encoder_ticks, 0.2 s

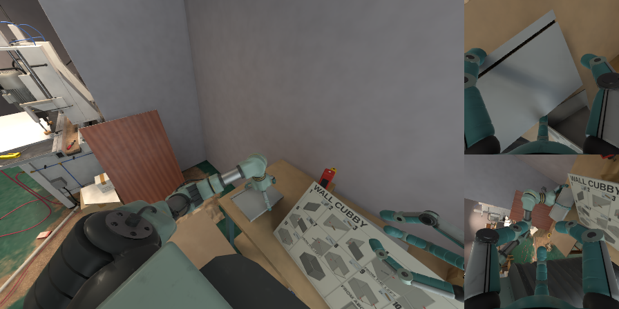R joints 124 66 -126 143 73 -13 -147, 389 -91 1206, 35 84 -41, -22 -35 -91, 50, tips 0 -33 146, 29 16 147, -28 16 146. L joints 36 31 -34 93 74 -108 -129, 570 240 880, 31 -10 -94, 91 -24 33, 142, tips 0 73 146, 79 -46 140, -81 -42 140. Torso joints 462. Base. Head 39 39. Camera 93 53 1510, 60 49 -63, 63 -78 0
3453,2795,609,3677,2874,1897,377,50,0,-33,146,29,16,147,-28,16,146,2458,2397,1666,3111,2892,820,578,142,0,73,146,79,-46,140,-81,-42,140,462,0,0,2048,2492,2488

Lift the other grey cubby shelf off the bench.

3453,2795,609,3677,2874,1897,376,50,0,-34,147,28,16,147,-28,16,146,2485,2362,1648,3076,2884,822,557,139,0,73,146,14,-34,144,-11,-39,143,463,-2,0,2065,2492,2488
